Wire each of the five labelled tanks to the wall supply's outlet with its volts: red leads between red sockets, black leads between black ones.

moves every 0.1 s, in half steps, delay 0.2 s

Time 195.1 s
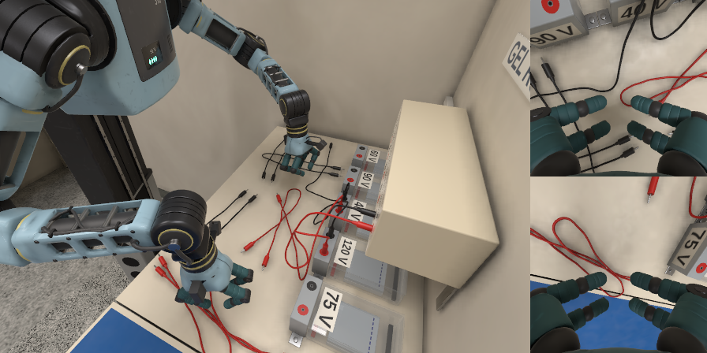C539 R479623311514599499599486492024t519480609i519520609m481520609r481480609e394568311 L528627412514598487433500425025t519521609i519479609m481482610r481519610e487554487

L437492583495586506500t500497498i500504498m500504498r500496498
L437494583492586504500t500493497i500509495m500508495r500492495
L433496587489584502500t500501502i500498503m500495503r500504503
L431498594486582499500i500497503
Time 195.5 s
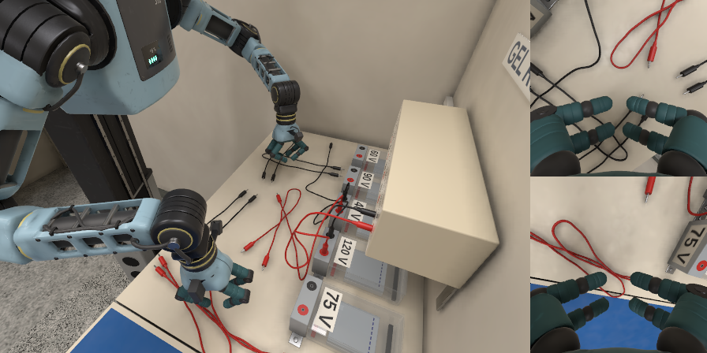C539 R479622311514599499598486488024t519480609i519520609m481520609r481480609e394568312 L517625427503598482405497468012t519515607i519487606m481489606r481511606e481548502

L430504602484576498500t500503503
L429512607484566495500
L439530594488546496500
L453542574
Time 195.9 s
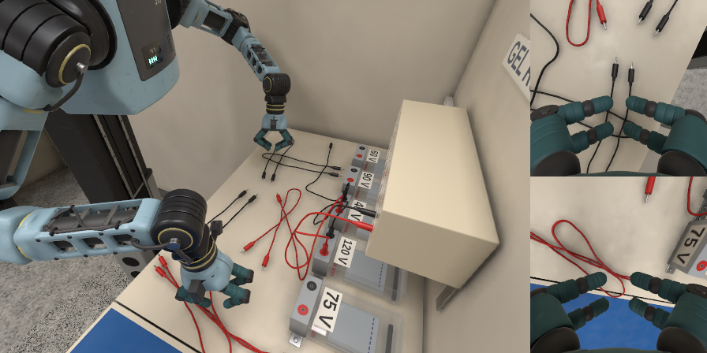C539 R479622311514599499598486488024t519480609i519520609m481520609r481480609e394568312 L505625442494597476401497516013t519515608i519486608m481486608r481514608e470540514

L472536544
L486520522
hold
hold
